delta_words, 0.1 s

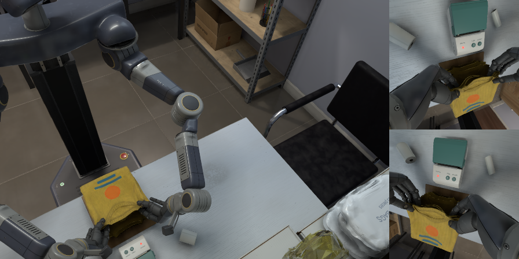R -222 971 329, 6 36 93, 22 91 -36, 5, tips 15 37 124, 21 57 125, 4 58 126, -12 54 122, -28 56 110. L -110 969 393, -87 25 42, -16 -96 25, 6, tips 15 -37 124, 21 -58 125, 4 -58 125, -12 -55 122, -28 -57 109. Base. Camera 1070, 6 80 59, 100 -7 0

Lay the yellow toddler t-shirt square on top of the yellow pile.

R up 2 tipaway 0 open 8t500495500i500505500m500504500r500508500l500506500 L up 2 away 1 open 9t500506500i500496500m500496500r500493500l500494500
